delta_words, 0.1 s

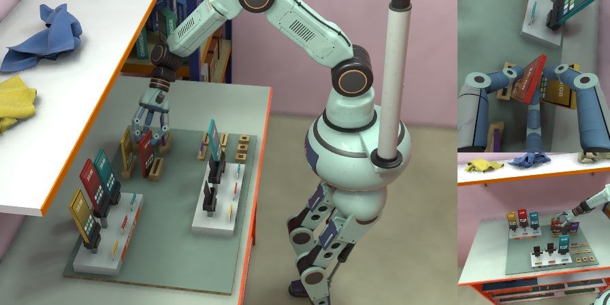R -246 1094 1398, -24 70 -67, -94 0 34, 31, tips 0 -24 146, 20 12 147, -20 12 146. Base. Camera 1231, 0 63 77, 100 0 0

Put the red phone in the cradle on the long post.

R down 2 tipaway 0 close 1t500500500i500500499m500500500
